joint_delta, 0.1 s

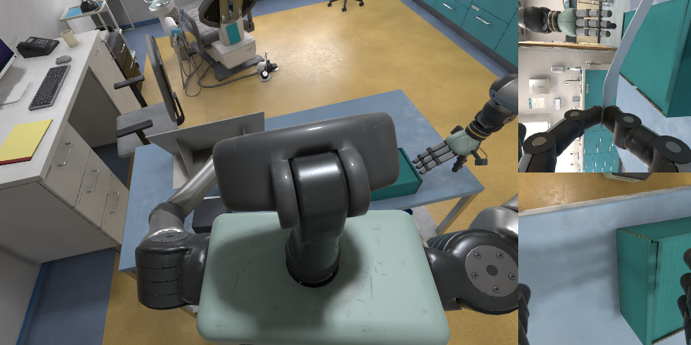R joints 110 59 -131 74 -68 38 5, 527 -454 101, -7 36 -93, -15 92 37, 126, tips 0 -76 145, 23 74 147, 0 74 147, -23 74 147. L joints 40 31 -47 99 -43 10 47, 550 -90 185, 13 -97 -21, -3 21 -98, 0, tips 0 6 145, 23 -89 140, 0 -7 146, -23 -79 145. Torso joints 778. Base. Camera -81 14 893, 61 13 -78, 5 -99 -13

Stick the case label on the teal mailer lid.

R500500500500500501500500t500500500i500500500m500499500r500500500 L520443480460511466494501t500490495i500500500m500515493r500500500 B500500500
